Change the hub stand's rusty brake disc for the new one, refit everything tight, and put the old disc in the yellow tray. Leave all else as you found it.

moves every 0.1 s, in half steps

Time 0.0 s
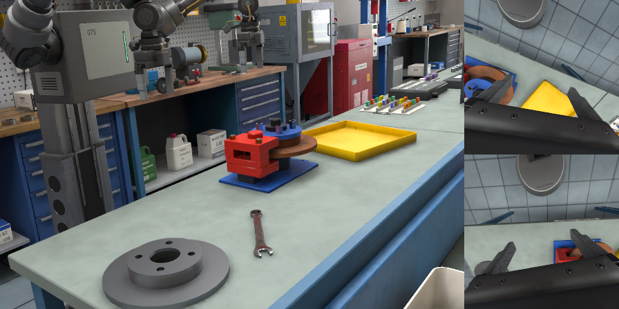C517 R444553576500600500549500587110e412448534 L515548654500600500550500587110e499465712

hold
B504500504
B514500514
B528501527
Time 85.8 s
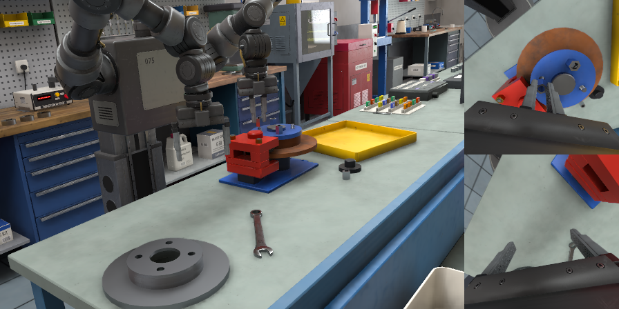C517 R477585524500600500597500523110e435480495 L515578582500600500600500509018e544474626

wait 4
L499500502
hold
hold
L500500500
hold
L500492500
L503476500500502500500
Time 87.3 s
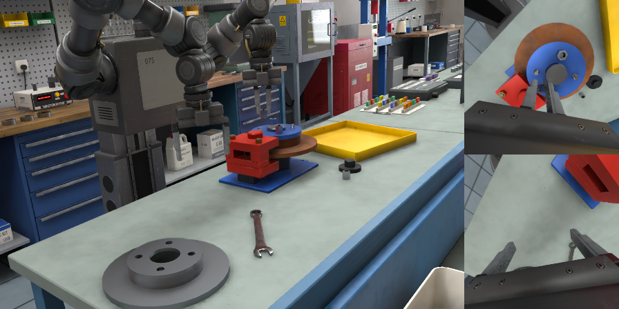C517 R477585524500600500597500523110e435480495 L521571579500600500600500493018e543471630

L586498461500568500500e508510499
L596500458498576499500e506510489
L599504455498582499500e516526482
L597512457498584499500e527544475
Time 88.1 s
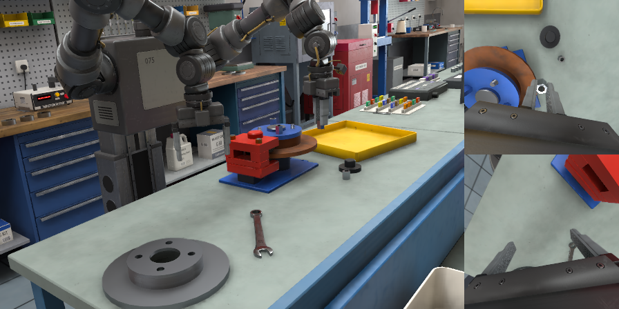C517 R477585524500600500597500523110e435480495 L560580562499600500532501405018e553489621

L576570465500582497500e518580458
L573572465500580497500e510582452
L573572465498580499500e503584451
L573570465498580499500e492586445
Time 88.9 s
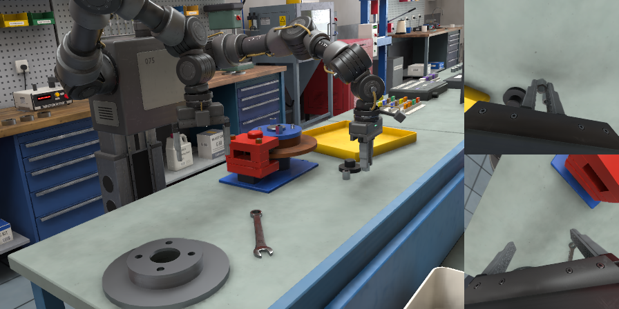C517 R477585524500600500597500523110e435480495 L586609551500600500437500423018e552522601

L501534498500504500500
L500520500
L498512499
L498504499
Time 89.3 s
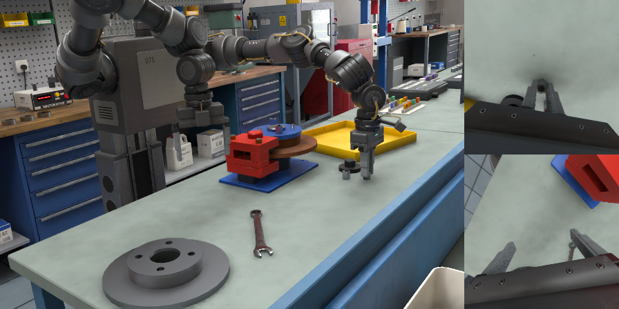C517 R477585524500600500597500523110e435480495 L587614551500600500435500424018e551527600

L497504500500500500516
hold
L500504500
hold
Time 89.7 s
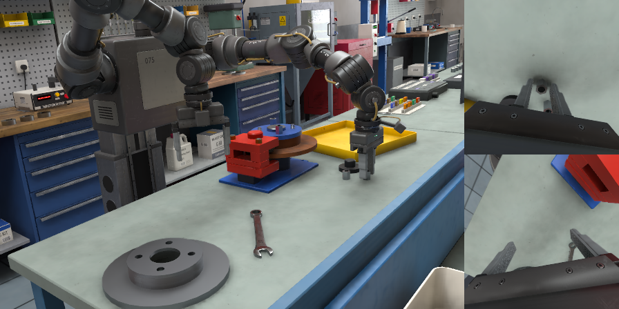C517 R477585524500600500597500523110e435480495 L587615551500600500435500424034e552527600

hold
hold
hold
L500484500
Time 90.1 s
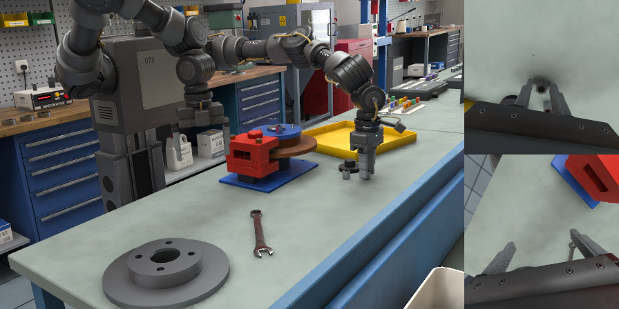C517 R477585524500600500597500523110e435480495 L587615551500600500435500424034e551527600

L499466502500502500500
L491448505500510500500
L480438515500522500500
L465436529500540500500
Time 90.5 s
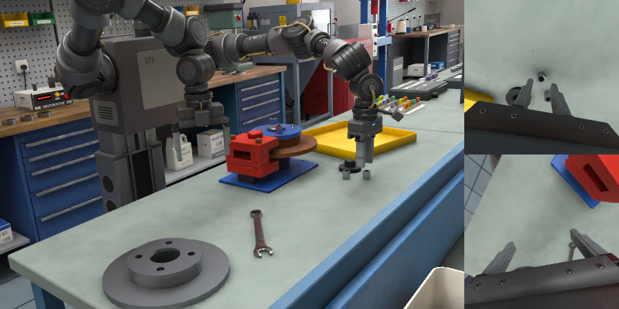C517 R477585524500600500597500523110e435480495 L585605552500600500429500429034e554519604

L448438541500556500500
L440438547500566500500
L435434551499574502500
L432432551500576503500
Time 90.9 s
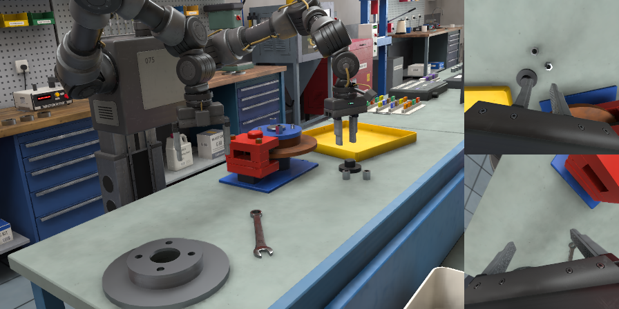C517 R477585524500600500597500523110e435480495 L572591561501600499405501470034e559502620

L432432551502576501500e492426555
L429436551502576501500e488428554
L426442556502578501500
L423458559502578501500
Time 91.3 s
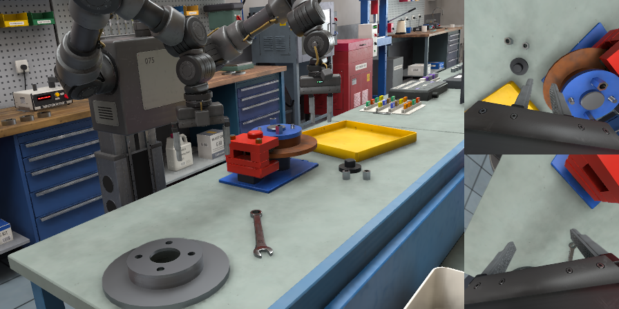C517 R477585524500600500597500523110e435480495 L557577572501600499404501526034e557487632

L419474564502578501500
L414488565502578501500
L414496565502574501500
L420498560502570501500e491478528
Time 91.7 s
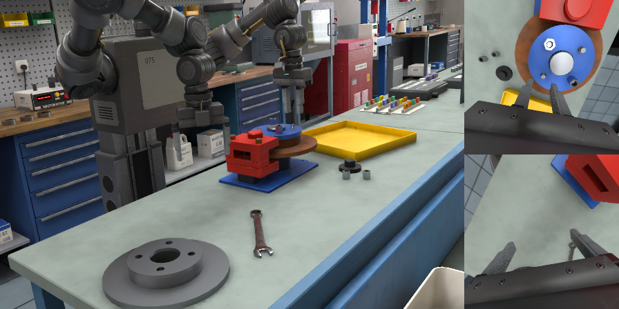C517 R477585524500600500597500523110e435480495 L539574586501600499433501574034e556481642

L428500553503562502500e491480521
L446512539502546504500e497494508
L466524524500530503500e505506497
L483532512502514501500
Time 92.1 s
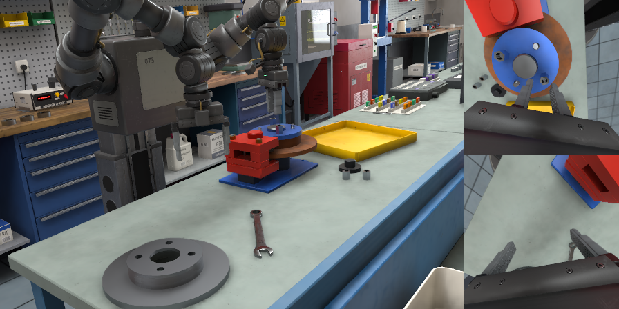C517 R477585524500600500597500523110e435480495 L527576595500600499464501593034e555479644

L495534503502504501500
L499526502
L500514500
L499506502500500500500
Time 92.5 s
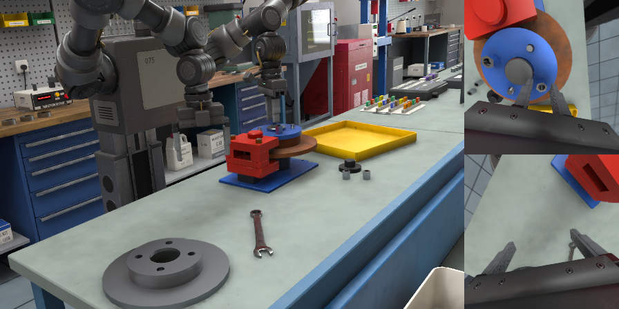C517 R477585524500600500597500523110e435480495 L527581595500600500466500594034e557482641

L500504500
hold
hold
hold
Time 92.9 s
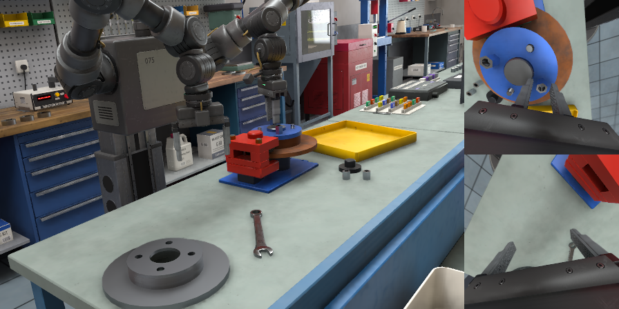C517 R477585524500600500597500523110e435480495 L527582595500600500466500594034e557483641

hold
hold
L500500500500500500476
hold
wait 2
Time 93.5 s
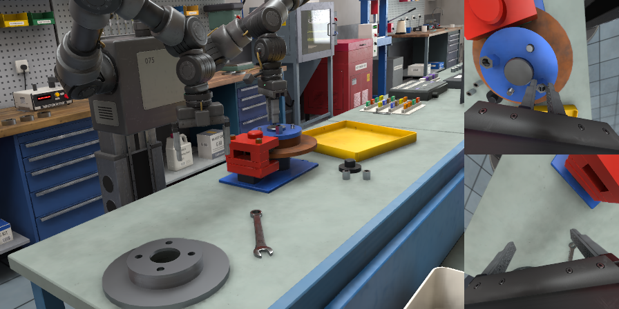C517 R477585524500600500597500523110e435480495 L527582595500600500466500594019e557483641

hold
hold
L498498499500496500492
L498498499500476500500
L498498499500452500500
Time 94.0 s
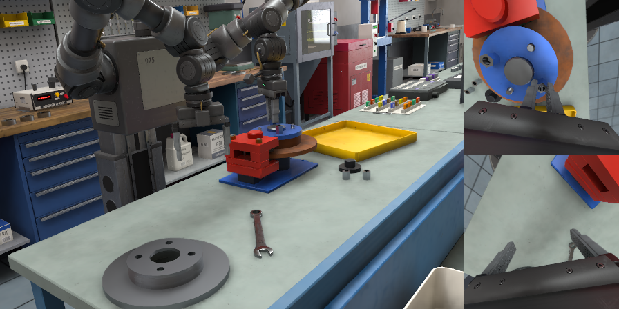C517 R477585524500600500597500523110e435480495 L527582595500600500459500591018e557483641

L498498499500422500500e497496500
L498498499500400500500
L498498499500392500500
L498498499500388500500e496494499
